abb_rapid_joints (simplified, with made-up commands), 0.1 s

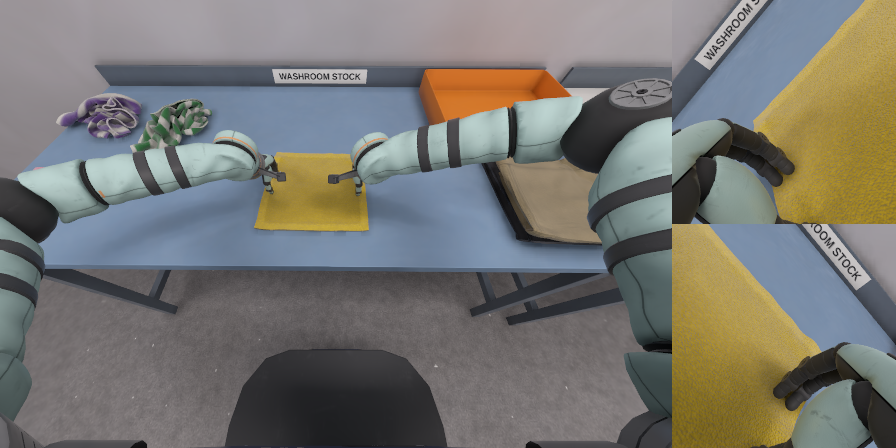R joints 104 41 -103 95 71 -68 114, 593 -57 815, 0 0 -100, 100 0 0, 42, tips 13 12 104, 18 67 106, 3 67 105. L joints 77 58 -72 101 66 -75 93, 600 174 815, 0 0 -100, -100 0 0, 42, tips 13 -12 104, 18 -66 105, 3 -67 105. Torso joints 174. Base. Head 0 46. Camera 183 1 1275, 53 0 -85, 0 -100 0
T_ROB_R: MoveAbsJ [103.8,40.6,-102.7,94.7,71.5,-67.7,114.0], v10, fine, tool0;
T_ROB_R: g_MoveTo 42.0;
T_ROB_R: Set_thumb [12.6,12.2,104.4];
T_ROB_R: Set_index [18.0,66.9,105.5];
T_ROB_R: Set_middle [3.2,66.7,104.9];
T_ROB_L: MoveAbsJ [77.2,57.7,-72.2,101.1,65.9,-75.4,92.6], v10, fine, tool0;
T_ROB_L: g_MoveTo 42.3;
T_ROB_L: Set_thumb [12.8,-11.7,104.1];
T_ROB_L: Set_index [18.0,-66.4,105.0];
T_ROB_L: Set_middle [3.3,-66.6,104.7];
Set_torso [174.1];
Set_base [0.0,0.0,0.0];
Set_head [0.1,45.7];

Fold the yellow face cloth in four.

T_ROB_R: MoveAbsJ [103.7,40.5,-102.7,94.4,71.5,-67.5,113.7], v20, fine, tool0;
T_ROB_R: g_MoveTo 41.9;
T_ROB_R: Set_thumb [12.6,13.6,104.5];
T_ROB_R: Set_index [18.0,65.6,105.5];
T_ROB_R: Set_middle [3.2,66.3,105.1];
T_ROB_L: MoveAbsJ [77.2,57.5,-72.3,100.7,65.9,-75.2,92.4], v20, fine, tool0;
T_ROB_L: g_MoveTo 41.8;
T_ROB_L: Set_thumb [12.9,-13.6,104.6];
T_ROB_L: Set_index [18.0,-65.6,105.5];
T_ROB_L: Set_middle [3.3,-65.7,105.8];
